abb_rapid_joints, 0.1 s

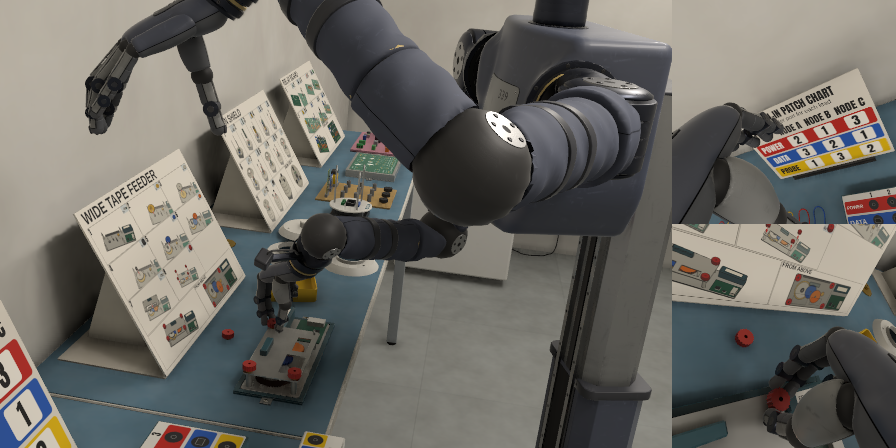R joints 2 10 -35 109 -28 -105 85, 410 -170 51, 0 0 -100, 53 -85 0, 16, tips 15 31 125, 23 63 126, 6 62 126, -10 40 66, -21 39 59. L joints 92 51 -58 103 70 -98 44, 560 255 503, 0 0 -100, -100 0 0, 96, tips 15 12 123, 21 -106 124, 4 -106 125, -13 -107 122, -28 -104 102. Torso joints 862. Base. Camera 475 1068 699, -12 -93 -35, -99 10 7
T_ROB_R: MoveAbsJ [2.2,10.5,-35.0,109.1,-28.2,-105.1,85.4], vmax, fine, tool0;
T_ROB_R: g_MoveTo 16.5;
T_ROB_R: Set_thumb [15.4,31.2,124.8];
T_ROB_R: Set_index [23.4,62.9,125.8];
T_ROB_R: Set_middle [6.3,62.5,126.1];
T_ROB_R: Set_ring [-9.8,40.3,66.1];
T_ROB_R: Set_little [-21.1,39.4,59.0];
T_ROB_L: MoveAbsJ [91.7,51.0,-57.7,103.0,69.8,-97.9,44.4], vmax, fine, tool0;
T_ROB_L: g_MoveTo 96.0;
T_ROB_L: Set_thumb [15.1,12.0,123.1];
T_ROB_L: Set_index [21.1,-105.7,124.2];
T_ROB_L: Set_middle [4.0,-106.2,125.3];
T_ROB_L: Set_ring [-12.5,-106.9,121.5];
T_ROB_L: Set_little [-28.1,-104.4,102.2];
Set_torso [861.9];
Set_base [0.0,0.0,0.0];

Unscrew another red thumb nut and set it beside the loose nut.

T_ROB_R: MoveAbsJ [1.0,15.9,-36.9,112.8,-23.7,-98.5,78.4], vmax, fine, tool0;
T_ROB_R: g_MoveTo 0.3;
T_ROB_R: Set_thumb [16.4,47.2,119.8];
T_ROB_R: Set_index [22.4,54.9,122.8];
T_ROB_R: Set_middle [6.3,54.5,122.1];
T_ROB_R: Set_ring [-9.8,40.3,63.1];
T_ROB_R: Set_little [-21.2,39.4,56.0];
